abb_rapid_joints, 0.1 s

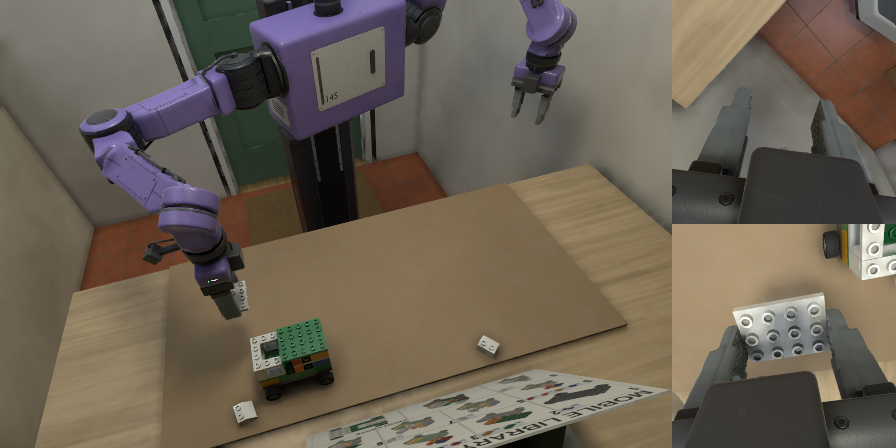R joints 97 88 86 103 -52 -113 -20, 438 -479 151, 1 0 -100, 95 -31 0, 63. L joints 169 6 -12 126 7 -49 -69, 394 327 177, 0 0 -100, -95 -30 0, 48. Torso joints 703. Base. Camera 934 -492 754, -63 31 -71, 53 84 -10
T_ROB_R: MoveAbsJ [97.2,88.3,85.8,103.1,-51.8,-113.4,-19.9], vmax, fine, tool0;
T_ROB_R: g_MoveTo 62.8;
T_ROB_L: MoveAbsJ [168.6,6.4,-12.5,125.9,7.1,-48.6,-68.9], vmax, fine, tool0;
T_ROB_L: g_MoveTo 48.5;
Set_torso [703.2];
Set_base [0.0,0.0,0.0];

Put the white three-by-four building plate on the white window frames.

T_ROB_R: MoveAbsJ [97.3,88.7,85.9,103.5,-51.7,-113.6,-19.8], vmax, fine, tool0;
T_ROB_R: g_MoveTo 52.9;
T_ROB_L: MoveAbsJ [169.1,6.3,-12.6,126.4,7.0,-48.6,-68.9], vmax, fine, tool0;
Set_base [49.7,0.2,0.3];
